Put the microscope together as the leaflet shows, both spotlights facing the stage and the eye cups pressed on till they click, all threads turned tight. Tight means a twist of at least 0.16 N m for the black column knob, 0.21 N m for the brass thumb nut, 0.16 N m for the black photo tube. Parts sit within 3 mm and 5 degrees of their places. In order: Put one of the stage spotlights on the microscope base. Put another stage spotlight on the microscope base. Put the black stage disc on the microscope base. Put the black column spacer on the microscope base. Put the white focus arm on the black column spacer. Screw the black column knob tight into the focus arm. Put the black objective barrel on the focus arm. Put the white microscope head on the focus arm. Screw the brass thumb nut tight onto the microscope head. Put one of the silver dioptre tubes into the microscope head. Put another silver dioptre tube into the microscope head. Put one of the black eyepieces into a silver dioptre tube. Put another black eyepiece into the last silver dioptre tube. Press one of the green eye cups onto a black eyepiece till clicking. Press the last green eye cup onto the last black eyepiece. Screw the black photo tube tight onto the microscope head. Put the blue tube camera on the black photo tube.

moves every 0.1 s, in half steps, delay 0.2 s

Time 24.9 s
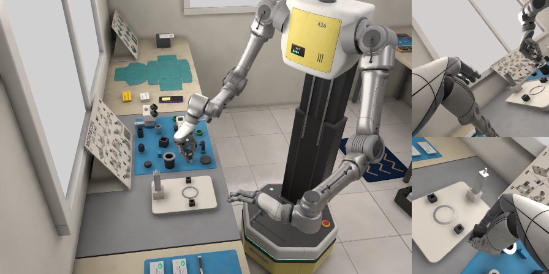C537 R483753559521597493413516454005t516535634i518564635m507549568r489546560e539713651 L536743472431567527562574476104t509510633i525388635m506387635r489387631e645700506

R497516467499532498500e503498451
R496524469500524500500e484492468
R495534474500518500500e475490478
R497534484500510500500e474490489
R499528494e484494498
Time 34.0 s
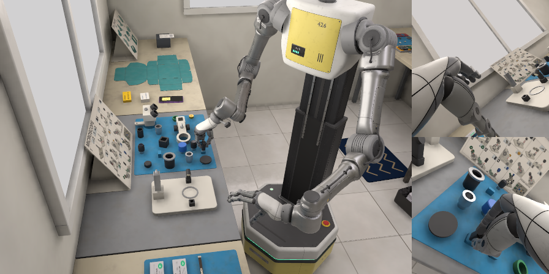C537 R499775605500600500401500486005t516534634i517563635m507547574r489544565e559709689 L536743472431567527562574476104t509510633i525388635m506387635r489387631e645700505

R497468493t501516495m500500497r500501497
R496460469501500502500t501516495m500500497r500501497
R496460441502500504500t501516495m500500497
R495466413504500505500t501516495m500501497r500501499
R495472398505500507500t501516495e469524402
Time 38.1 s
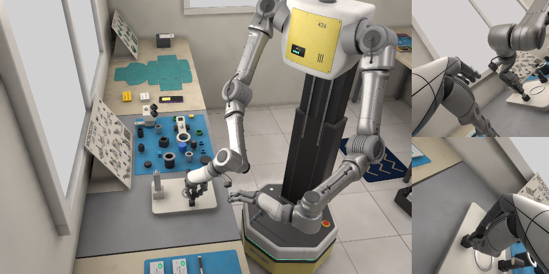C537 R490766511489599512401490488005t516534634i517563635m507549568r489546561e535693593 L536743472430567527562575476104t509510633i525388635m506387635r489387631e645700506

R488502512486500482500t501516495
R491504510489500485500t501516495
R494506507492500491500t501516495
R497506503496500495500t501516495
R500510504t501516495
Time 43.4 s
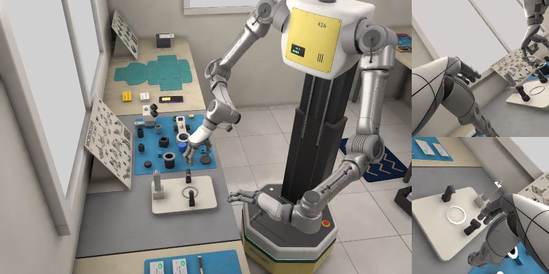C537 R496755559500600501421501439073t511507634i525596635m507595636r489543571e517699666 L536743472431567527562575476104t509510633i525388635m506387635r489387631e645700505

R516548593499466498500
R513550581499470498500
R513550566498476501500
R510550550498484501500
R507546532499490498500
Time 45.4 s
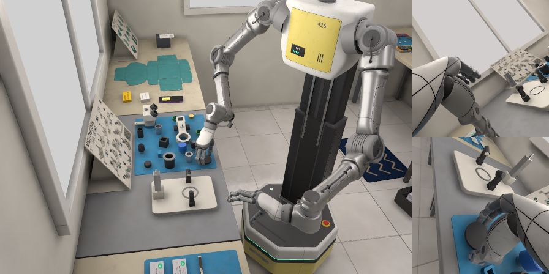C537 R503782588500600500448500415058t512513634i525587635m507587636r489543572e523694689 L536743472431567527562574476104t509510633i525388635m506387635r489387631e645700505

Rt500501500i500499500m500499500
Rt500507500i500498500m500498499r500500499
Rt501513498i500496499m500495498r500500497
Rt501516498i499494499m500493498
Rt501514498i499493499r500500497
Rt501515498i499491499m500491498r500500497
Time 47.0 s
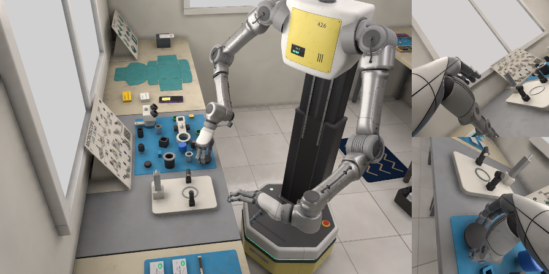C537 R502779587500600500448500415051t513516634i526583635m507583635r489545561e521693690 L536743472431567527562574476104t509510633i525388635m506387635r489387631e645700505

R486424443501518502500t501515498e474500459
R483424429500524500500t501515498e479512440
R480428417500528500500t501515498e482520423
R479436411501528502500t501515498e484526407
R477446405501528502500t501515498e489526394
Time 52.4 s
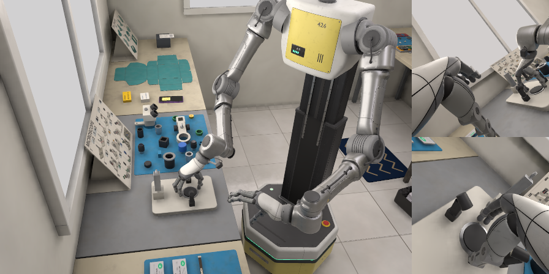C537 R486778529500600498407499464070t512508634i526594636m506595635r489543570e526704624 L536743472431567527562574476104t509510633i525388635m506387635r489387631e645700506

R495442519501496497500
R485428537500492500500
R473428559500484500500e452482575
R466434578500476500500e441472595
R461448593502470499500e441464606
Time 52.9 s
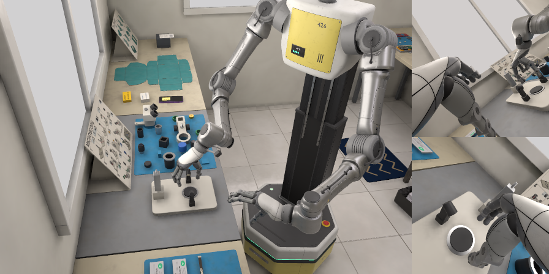C537 R484764534500600498408500460070t512508634i526594636m506594635r489544571e522703632 L536743472430567527562575476104t509510633i525388635m506387635r489387631e645700506

R457458599502470499500e447456610
R456466601502470499500e451446610
R456474601500470500500e455438608
R457480603499470498500
R455486604501468497500
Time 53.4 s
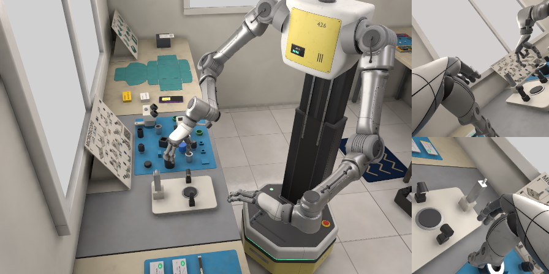C537 R472752562500600499424499436070t512508634i526594636m506594635r489544571e506690666 L536743472431567527562575476104t509510633i525388635m506387635r489387631e645700506

R453492605502468499500
R454498607500470500500
R456504606499470498500
R458510605499470498500
R456520601500470500500
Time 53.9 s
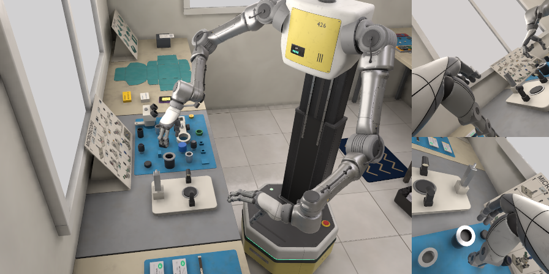C537 R461751590500600500445500416070t512508634i526594636m506594635r489544571e500670690 L536743472431567527562574476104t509510633i525388635m506387635r489387631e645700506

R457528599500470500500
R462538588500474500500
R468546577500480500500
R478550555500488500500
R486548534500494500500
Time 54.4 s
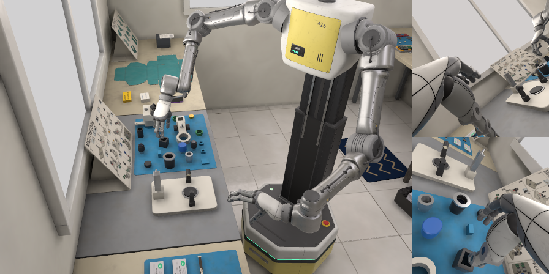C537 R450761614500600500468500405070t512508634i526594636m506594635r489544571e493652693 L536743472431567527562574476104t509510633i525388635m506387635r489387631e645700505

R496542517502496499500
R501532506
R503516501
R504504500
hold
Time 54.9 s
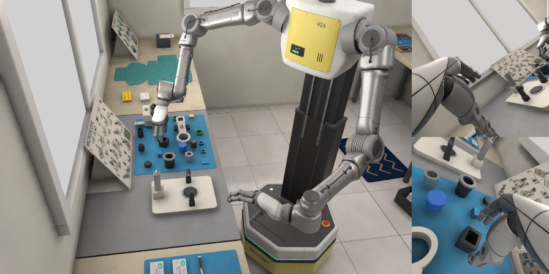C537 R448771619501600500471500404070t512508634i526594636m506594635r489544571e489652686 L536743472431567527562574476104t509510633i525388635m506387635r489387631e645700506

hold
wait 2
R504498498
R506496498
hold
hold
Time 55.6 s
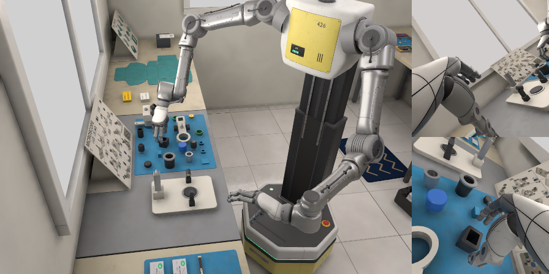C537 R448771619501600500471500404070t512508634i526594636m506594635r489544571e489653686 L536743472431567527562574476104t509510633i525388635m506387635r489387631e645700506

hold
R504500498t501503500i500498500m500497500
Rt501505500i500495500m500495500
R504500500t501505500
R503500501t501505500i500495500m500495500
R505512502t501504500i500495500m500495500
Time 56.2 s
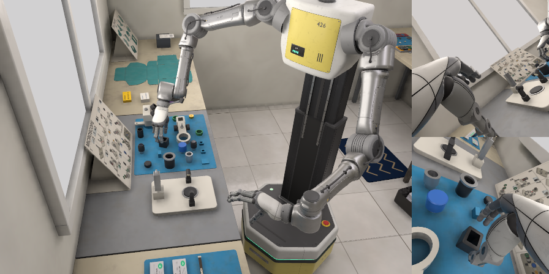C537 R448771619501600500471500404063t512511634i526591636m506590635r489544571e490653686 L536743472431567527562574476104t509510633i525388635m506387635r489387631e645700506

R507522501t501504500i500495500m500495500
R509522501t501504500i500495500m500495500
R506516499t501504500i500495500m500495500
R503508501i500495500m500495500
Rt501504500i500495500m500495500
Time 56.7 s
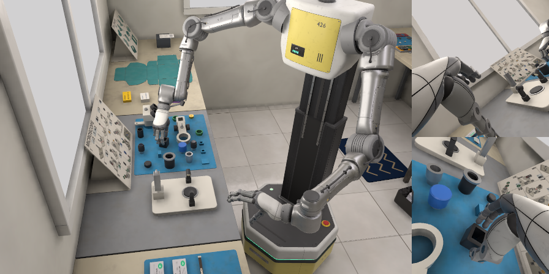C537 R449776619501600500471500404048t513518634i526582636m506582635r489544571e490657684 L536743472431567527562574476104t509510633i525388635m506387635r489387631e645700506

Ri500495500m500495500
Rt501503501i500495500m500495500
Rt500499500i500498500m500498500
Rt500506499i500497499m500498499
R504498500t501513498i499495499m500496498r500500497
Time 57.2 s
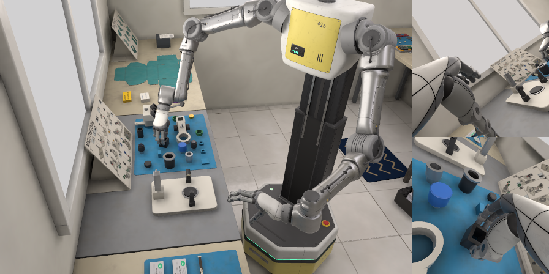C537 R449777619501600500471500404040t514520634i526577636m506577636r489544571e490657684 L536743472431567527562574476104t509510633i525388635m506387635r489387631e645700506

Rt501518496i499493498m500493497
Rt501517497r500500497
Rt501517497i499490498m500491498r500500497
Rt501516497r500500497
Rt501517497r500500497
R502494499t501517496i499491498r500501497
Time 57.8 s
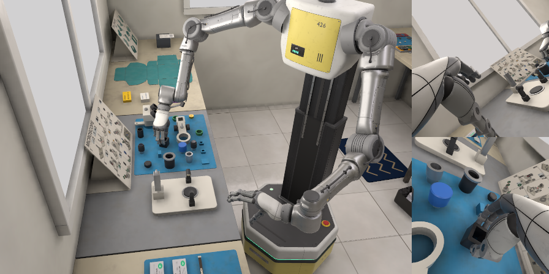C537 R449777619501600500471500404037t514523634i526576635m507576635r489544567e490658684 L536743472431567527562574476104t509510633i525388635m506387635r489387631e645700506

R503480497t501517496r500501497
R502464490500502500500t501517496r500501497
R503446472500508500500t501517496r500501497
R506434452500516500500t501517496
R508430431501524497500t501517496r500501499e522524521
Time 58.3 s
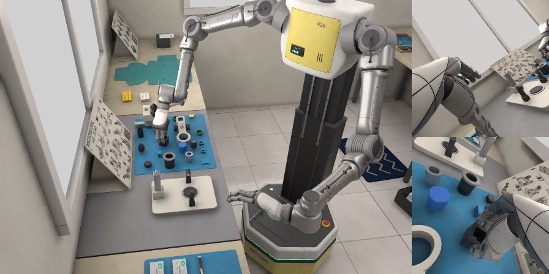C537 R449773618501600500471500404037t514523634i526576635m507576635r489545563e490656686 L536743472431567527562574476104t509510633i525388635m506387635r489387631e645700506

R507432419503532497500t501517496e514534498
R505436409501538497500t501517496e511544480
R504440407500538496500t501517496e507548466
R505444404500538496500t501517496e500548450
R508448401501538497500t501517496e496546434
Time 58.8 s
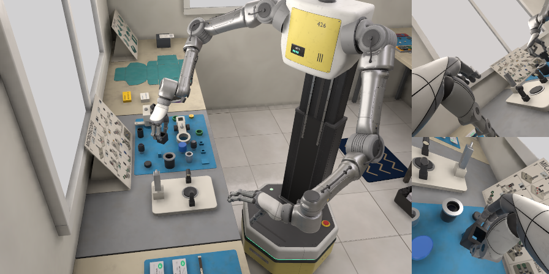C537 R449756600503600501448503414037t514523634i526576635m507576635r489546561e495662690 L536743472431567527562574476104t509510633i525388635m506387635r489387631e645700505

R508452401499538498500t501517496e495544422
R507452399498538496500t501517496e492538410
R507456399500538496500t501517496
R508458397500538496500t501517496
R510460396499538498500t501517496
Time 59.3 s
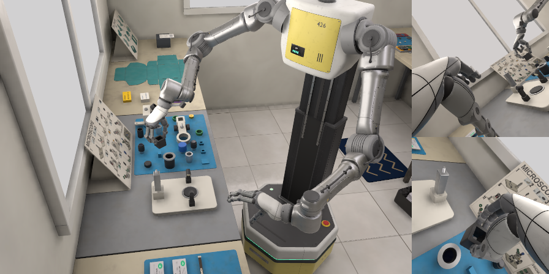C537 R450743574508600499421505438037t514523634i526576635m507576635r489546561e495674673 L536743472431567527562574476104t509510633i525388635m506387635r489387631e645700506

R508462397499538498500t501517496
R507466395498536496500t501517496
R507468395498534496500t501517496
R509476398499528498500t501517496e511490373
R509488409500520500500t501517496
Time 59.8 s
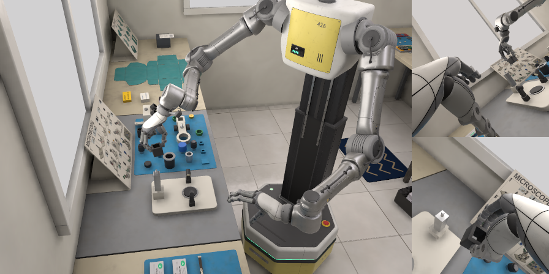C537 R450733546511599494405509470037t514523634i526576635m507576635r489546561e495680643 L536743472431567527562574476104t509510633i525388635m506387635r489387631e645700506

R506512439t501517496
R504534468501502502500t501517496
R502538490t501517496
R502530499t501517496
R502518504t501517496
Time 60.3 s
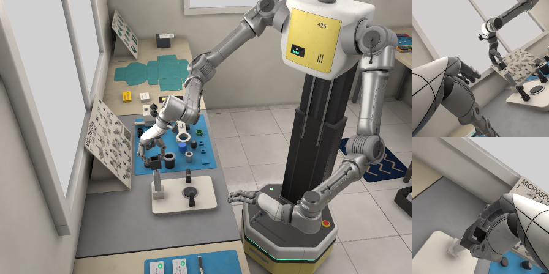C537 R451735525512599492402510485037t514523634i526576635m507576635r489546561e499680619 L536743472431567527562574476104t509510633i525388635m506387635r489387631e646700506

Rt501517496
R501500502t501517496
Rt501517496
Rt501517496
R501500502t501517496
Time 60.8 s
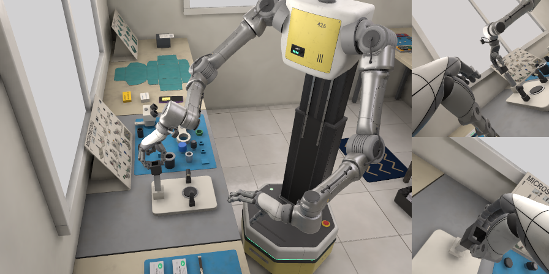C537 R451738526511599492402510485037t514523634i526576635m507576635r489546561e500681619 L536743472431567527562574476104t509510633i525388635m506387635r489387631e646700506

R499502503t501517497
R499504503t501517497
R499504503t501517496
R499504503t501517496
R501502502t501517496
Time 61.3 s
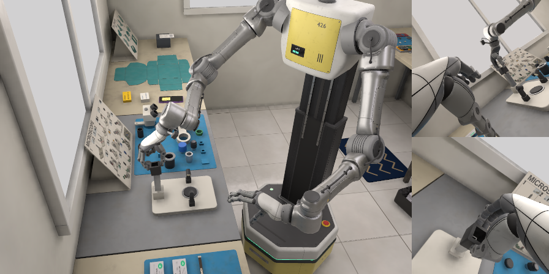C537 R451740525511599492402510485037t514523634i526576635m507576635r489546561e500681619 L536743472431567527562574476104t509510633i525388635m506387635r489387631e646700506

R503500501t501517496
R504500500t501517496
Rt501517496
Rt501517496
R503498501t501517496
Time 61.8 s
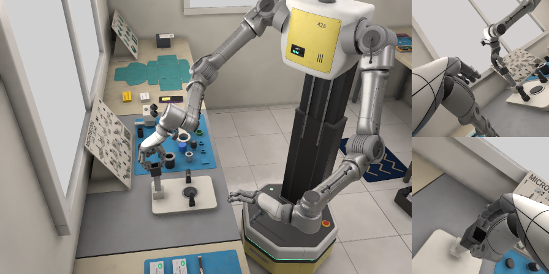C537 R451740525511599492402510485037t514523634i526576635m507576635r489546561e500681618 L536743472431567527562574476104t509510633i525388635m506387635r489387631e646700506

R503500501499500503500t501517496i499492498
R504500500503500507500t501517496
R508502499507500510500t501517496
R507502497509500511500t501517496
R507502497509500511500t501517496
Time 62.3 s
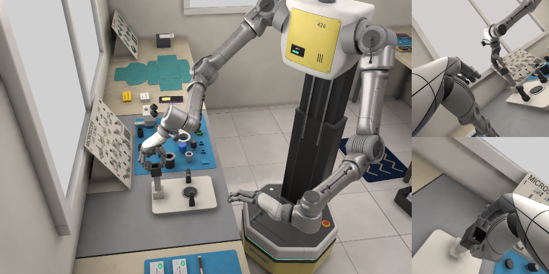C537 R451741525508600494401507485037t514523634i526576635m507576635r489546561e501682618 L536743472431567527562574476104t509510633i525388635m506387635r489387631e646700506

R506500499507500510500t501517496
R504498500503500507500t500517496
R503500501t500517496
R501500502t500517496
R501500502t500517496
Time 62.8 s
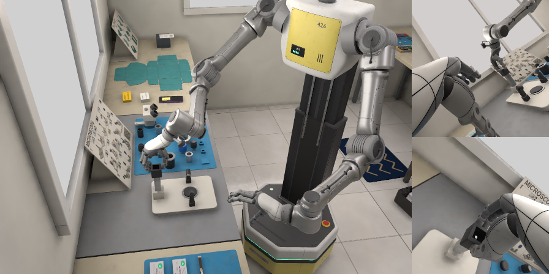C537 R452742524499600500401499485037t514523634i526576635m507576635r489546561e503682614 L536743472431567527562574476104t509510633i525388635m506387635r489387631e646700506

Rt500517496
Rt500517497
Rt500517497
Rt500517496
Rt500517496
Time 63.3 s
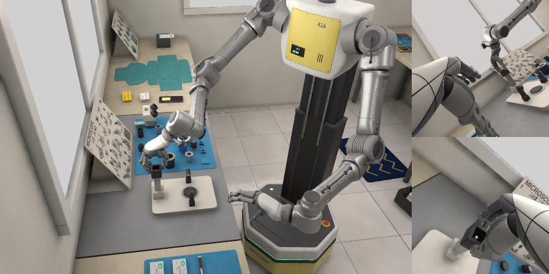C537 R452742524500600500401500485037t514523634i526576635m507576635r489546561e503682614 L536743472431567527562574476104t509510633i525388635m506387635r489387631e646700506

R502498504t500517496
R500498504t500517496
Rt500517496
Rt500517496
Rt500517496
Rt500517496
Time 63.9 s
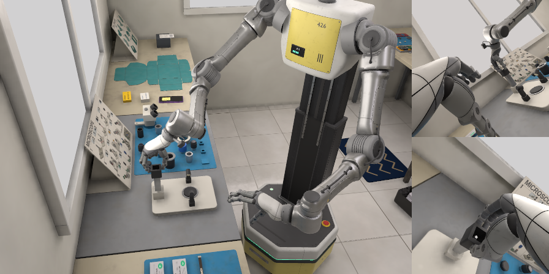C537 R452742525500600500401500485037t514523634i526576635m507576635r489546561e503682615 L536743472431567527562574476104t509510633i525388635m506387635r489387631e646700506

R502504504503500501500t500517497
R501516502t500517497
R503530501503500501500t500517497
R501542502t500518496i500492499e515502478
R501550502t500518496e517504478
R502550504t500518496
R502546504t500518496
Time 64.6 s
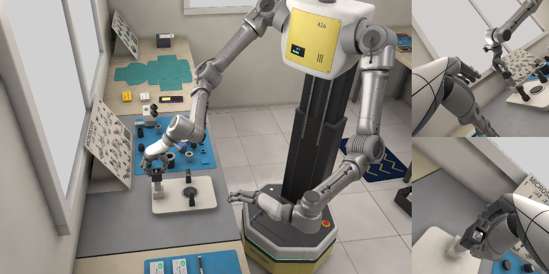C537 R452750524499600502401500485037t514522634i526576635m507576635r489546561e506683611 L536743472431567527562574476104t509510633i525388635m506387635r489387631e645700506

R501538502t500518496
R501528502t500518496
R502518504t501518496
R502510504t501518496
R502504504t501518496
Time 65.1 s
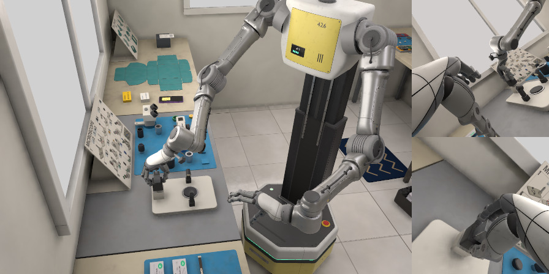C537 R452761524499600502401500485037t514523634i527576636m507576636r489546561e510686608 L536743472431567527562574476104t509510633i525388635m506387635r489387631e646700506

Rt501517496
Rt501517496
Rt501517496
Rt501517496
Rt501513498i499494499m500493498
Rt500504499i500498499m500498499
Rt500499500i500501500m500501500
R501496502
Ri500501500m500501500
Rt500499500i500501500m500501500
R502494504t500498500i500503500m500503500
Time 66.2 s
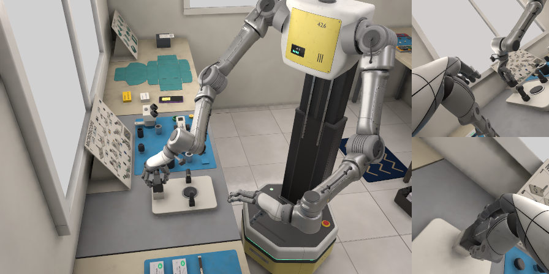C537 R452762525499600502401499485040t514521634i527577636m507577636r489546561e510686607 L536743472431567527562574476104t509510633i525388635m506387635r489387631e645700506

R502476504t499494500i500508500m500507500r500499503
R502454504t499491500i499511500m500510500r500499506
R501430508t498490500i499512500m500511500r500499506
R502414514502500499500t498489500i499511500m500511500r500499506e464480528
R505406528t498489500i500510500m500511500r500499505e460478539
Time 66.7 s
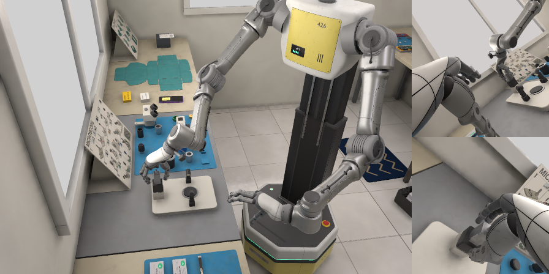C537 R452756525499600501401499485056t513514634i526587636m507586636r489545565e508685610 L536743472431567527562574476104t509510633i525388635m506387635r489387631e646700506

R506404545504500498500t498489500i500510500m500511500r500499504e461480551
R509414566504500498500t498489500i500511500m500511500e465486565
R511428582504500500500t498489500i500509500m500511500e469490574
R512446595506500499500i500508500
R514460603t500498500
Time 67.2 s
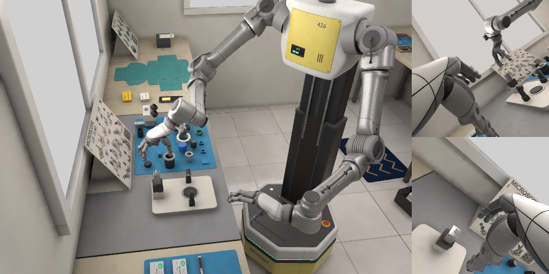C537 R454731538498600503401498485095t509494634i526606636m507605636r489544571e497681629 L536743472431567527562575476104t509510633i525388635m506387635r489387631e646700506

R513476607506500498500
R515488611
R515500611506498499500e499492598
R515508611e503486599
R515514611506500499500
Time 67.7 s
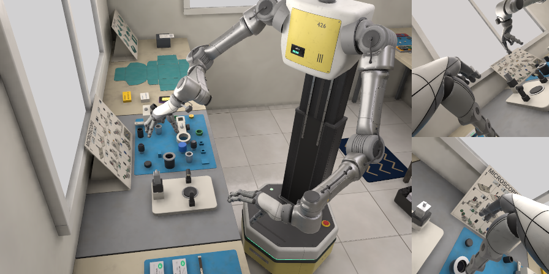C537 R458725567498600506401499485101t509492634i526610636m507609636r489544571e495681656 L536743472431567527562574476104t509510633i525388635m506387635r489387631e645700506

R515518611
R515524607504500498500
R514528605504500500500e521478591
R514534605506500499500
R514536603
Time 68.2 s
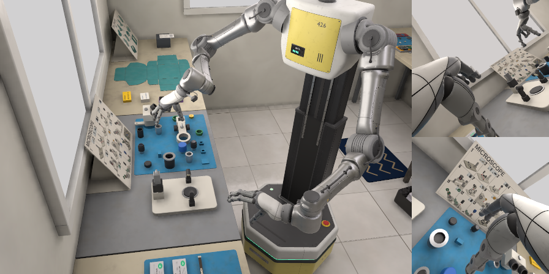C537 R462730595498599510401499484101t509493634i526610636m507609636r489544571e501676683 L536743472431567527562574476104t509510633i525388635m506387635r489387631e645700506

R515540602504500500500
R516544600
R516548598504498500500e530470565
R514552594e529472557
R513556590503500501500e532480549
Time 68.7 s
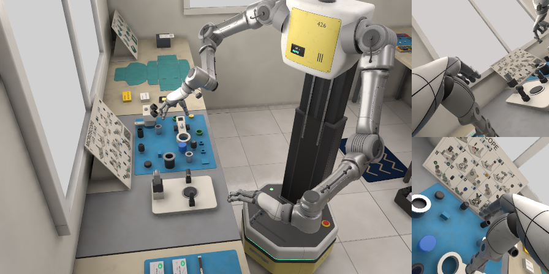C537 R465740620498599513401500484101t509492634i526610636m507609636r489544571e509671701 L536743472431567527562574476104t509510633i525388635m506387635r489387631e645699505

R514562588503500501500
R511564578503500501500
R510562563503500501500
R508558544
R507552527
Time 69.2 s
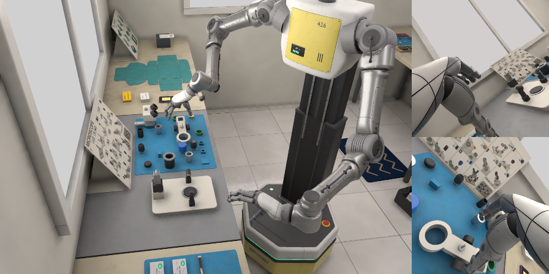C537 R469759644497599516401500483101t509492634i526610636m507609636r489544571e520667715 L536743472431567527562574476104t509510633i525388635m506387635r489387631e645700505

R506542515
R503528507e503516492
R503514501
hold
hold
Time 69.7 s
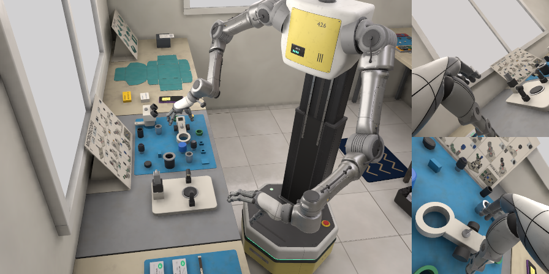C537 R469769648497599517401500483101t509492634i526610636m507609636r489544571e523671715 L536743472431567527562574476104t509510633i525388635m506387635r489387631e645700505

hold
hold
hold
R502498499
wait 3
Re515514500
R502498499e545538503
Re567558500
Re578568495
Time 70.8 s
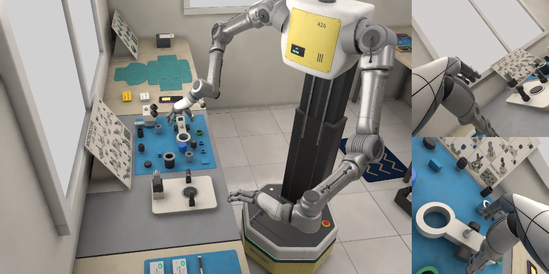C537 R469769648497599516401500483101t509492634i526610636m507609636r489544571e527675715 L536743472431567527562574476104t509510633i525388635m506387635r489387631e645700505

Re582570484
Re583570475
R502498499e581568465
Re581568456
Re579566445
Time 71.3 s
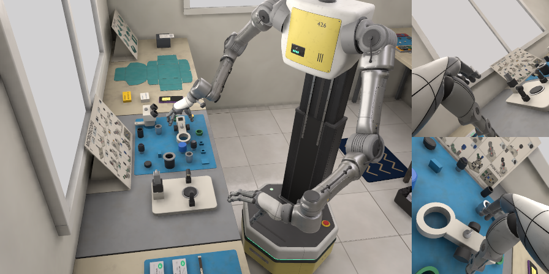C537 R469769648498599516401500483101t509492634i526610636m507609636r489544571e544689712 L536743472431567527562574476104t509510633i525388635m506387635r489387631e645699505

R503498501e575562437
Re567554432
R503498501e542536451
Re515514478
hold
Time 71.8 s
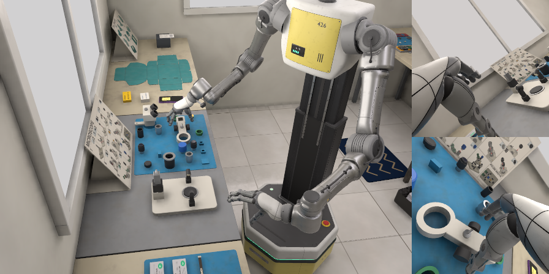C537 R469769648498599516401500483101t509492634i526610636m507609636r489544571e564705698 L536743472431567527562574476104t509510633i525388635m506387635r489387631e645700505

hold
hold
R504520498t500502500m500499500
R506540498t501504500i500497500m500496500
R506540498500500500500t501504500
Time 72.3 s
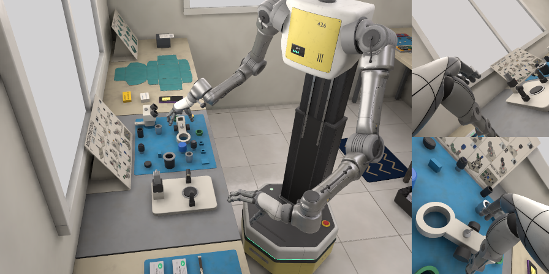C537 R469769648497599516401500483101t509492634i526610636m507609636r489544571e566707696 L536743472431567527562574476104t509510633i525388635m506387635r489387631e645700505

R504530498t501504500i500497500m500496500
R503516501t501504500i500497500m500496500
R501504502t501504500i500496500m500496500
Rt501504500m500496500
Rt501504500i500497500m500496500
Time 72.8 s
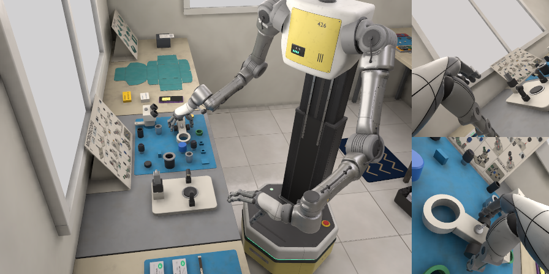C537 R470778647497599517401500483088t510499634i526605636m507603636r489544571e567709692 L536743472431567527562574476104t509510633i525388635m506387635r489387631e645700505

Rt501504500i500497500m500496500
Rt500499500m500500499
Ri500497500
Ri500501500m500501500
Rt501512500i500497500m500495500r500500499
Rt501524500i499491501m500489500r500500497
Rt502532498i499486501m499484499
Rt501530498r500500497
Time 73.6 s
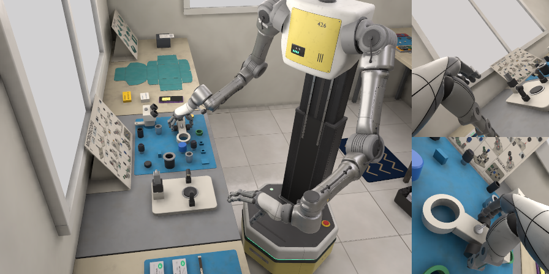C537 R470778648497599517401500483080t511504634i526600636m507600635r489544570e567709692 L536743472431567527562574476104t509510633i525388635m506387635r489387631e645700505

Rt501530497i499486500m499484498r500500497
Rt501530497r500500497
R500496500t501530497r500500497
R499482498t501531497r500501497
R498462494500498500500t501531497r500501497
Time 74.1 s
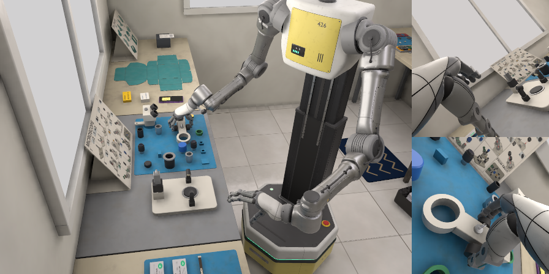C537 R470778648497599516401500483078t511504634i525599636m507599635r489544565e567709692 L536743472431567527562574476104t509510633i525388635m506387635r489387631e645700505

R498440479500494500500t501530497m500485498r500501497
R502424460498488501500t501530497
R503420436499476503500t501530497r500501498
R502428423499468503500t501530497
R502438414498462501500t501530497r500502499e442486507
